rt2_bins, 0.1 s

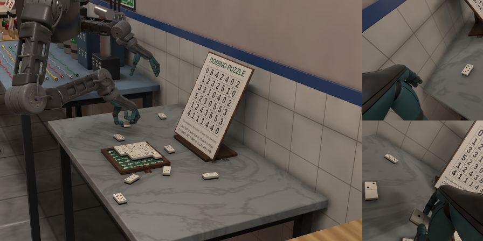R 277 -62 50, -1 0 -100, 95 31 -1, 11, tips 17 29 106, 17 64 108, 7 45 63, -10 43 56. L 295 352 154, 0 0 -100, -100 0 0, 96, tips 15 12 123, 21 -106 124, 4 -106 125, -13 -107 122. Camera 586 -1941 755, -5 94 -34, 100 6 2

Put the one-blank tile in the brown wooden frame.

0 137 109 128 128 128 101 255 128 128 128 128 128 128 128 128 128 128 128 128 128 128 128 128 128 128 0 128 128 128 128 128 128 128 128 128 128 128 128
